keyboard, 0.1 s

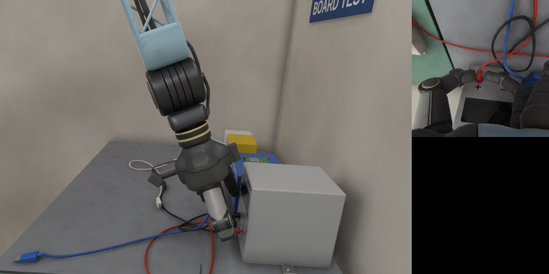R 65 329 511, 40 92 -6, -1 8 100, 14, tips 0 -20 157, 30 125 157, 0 18 160, -30 125 157. Camera 378, 2 29 96, 100 -7 0

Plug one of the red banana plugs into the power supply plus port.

> a3 f3 s1
